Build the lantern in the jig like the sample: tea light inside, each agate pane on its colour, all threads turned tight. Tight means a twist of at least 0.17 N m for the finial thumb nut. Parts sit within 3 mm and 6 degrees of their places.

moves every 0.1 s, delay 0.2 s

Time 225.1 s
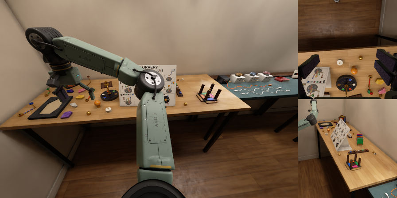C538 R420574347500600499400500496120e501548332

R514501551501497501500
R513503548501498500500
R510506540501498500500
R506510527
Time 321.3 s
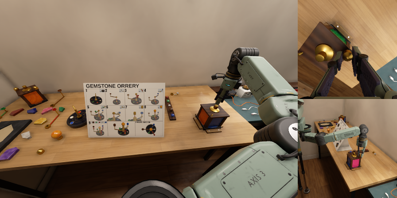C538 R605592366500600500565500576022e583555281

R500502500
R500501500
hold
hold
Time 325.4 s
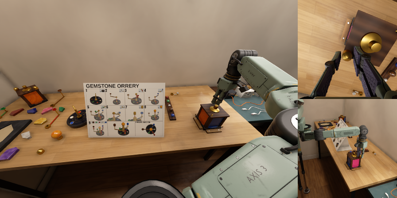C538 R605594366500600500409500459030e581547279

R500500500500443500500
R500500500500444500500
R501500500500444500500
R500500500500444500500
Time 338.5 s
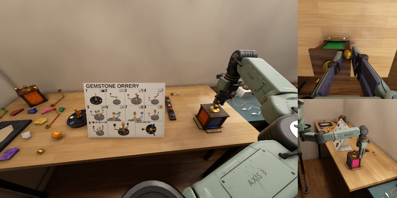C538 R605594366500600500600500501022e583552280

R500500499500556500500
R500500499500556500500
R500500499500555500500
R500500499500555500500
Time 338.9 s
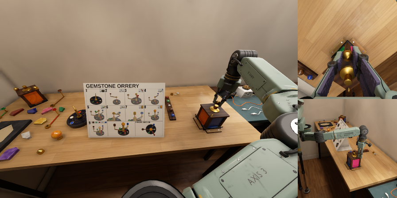C538 R605594366500600500575500434022e582550280

R500500500500556500500
R500500500500556500500
R500500500500556500500
R500500500500556500500e498497500
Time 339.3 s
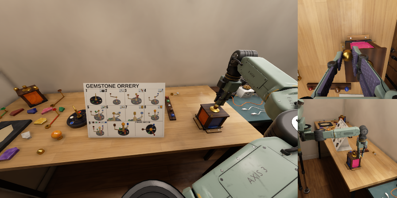C538 R605594366500600500493500400022e581547279

R500500500500556501500
R500500500500556501500
R500500500500549500500
R500500500500538500500
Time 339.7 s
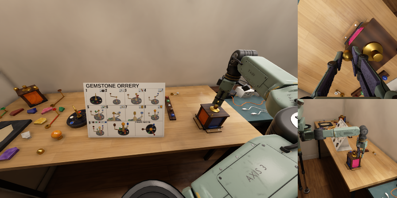C538 R605594366500600500422500438022e580545279

R500500500500525500500
R500500500500510500500
hold
hold
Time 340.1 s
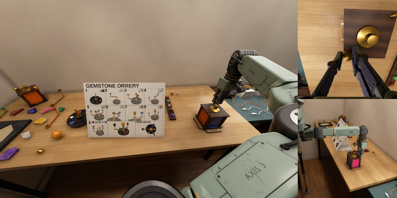C538 R605594366500600500400500490022e579543279

R500500500500500500510
R500500500500500500508
hold
hold
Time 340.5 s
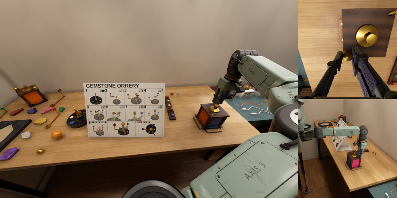C538 R605594366500600500400500492024e579543279

R500500500500494500500
R500500500500483500500
R500500500500469500500
R500500500500456500500
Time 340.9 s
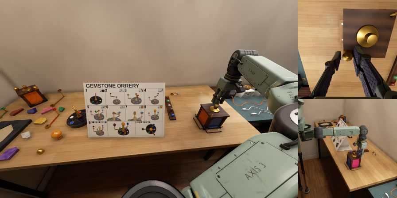C538 R605594366500600500401500489030e579543279

R500501500500447500500
R500501500500445500500
R500500500500444500500
R500500500500445500500
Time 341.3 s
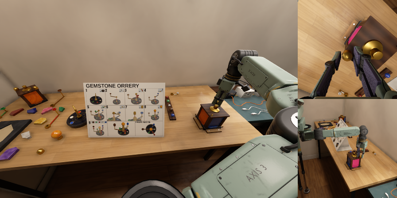C538 R605594366500600500431500428030e580545279

R500500500500444499500
R500500500500443499500
R500500500500444500500
R500500500500444500500
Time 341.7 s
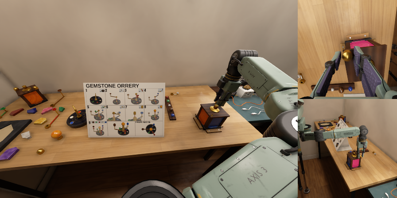C538 R605594366500600500496500400030e581548279

R500500500500445500500
R500500500500444500500
R500500500500443500500
R500500500500443500500
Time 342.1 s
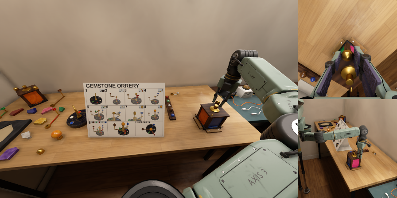C538 R605594366500600500577500436030e582551280

R500500500500443499500
R500500500500443500500
R500500500500445500500
R500500500500444500500
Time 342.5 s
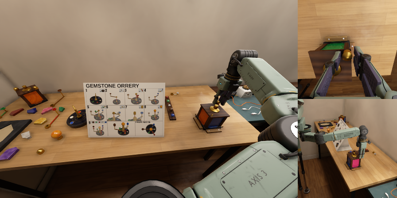C538 R605594366500600500599500514030e583553280

R500500500500444500500
R500500500500443500500
R500501500500443500500
R500500500500443500500
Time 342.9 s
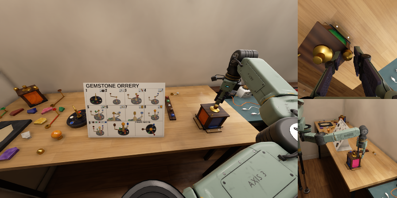C538 R605594366500600500558500582030e583555280

R500500500500444499500
R500500500500445499500
R500500500500444500500
R500500500500444500500
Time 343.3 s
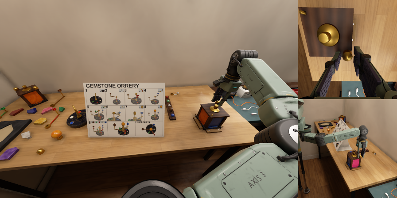C538 R605594366500600500479500598030e584556281

R500500500500450500500
R500500500500460500500
R500500501500475500500
R500500500500490500500
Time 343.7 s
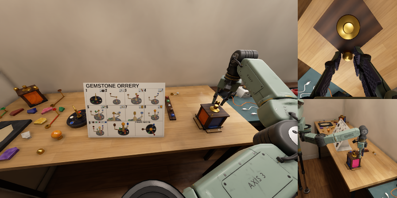C538 R605594366500600500417500556030e584558281

hold
R500500500
hold
R500500500500500500490
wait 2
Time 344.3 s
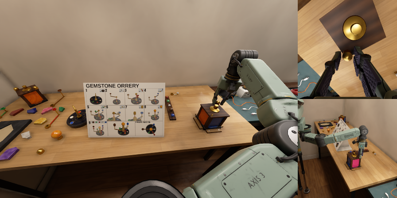C538 R605594366500600500410499543030e584558281

hold
R500500500500500500496
hold
R500500500500506500500
